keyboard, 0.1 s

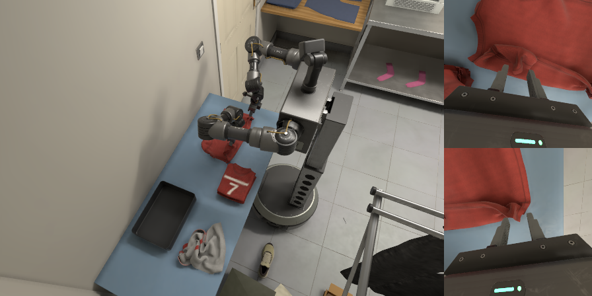R 111 1483 1176, -14 99 7, 41 0 91, 37. L -26 1484 949, -15 99 7, 40 0 91, 40. Base. Camera 1573, -5 85 52, 100 6 0

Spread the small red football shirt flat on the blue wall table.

R> d8 f3 s3 i1 j2 L> d8 f3 s3 i1 j2 x4
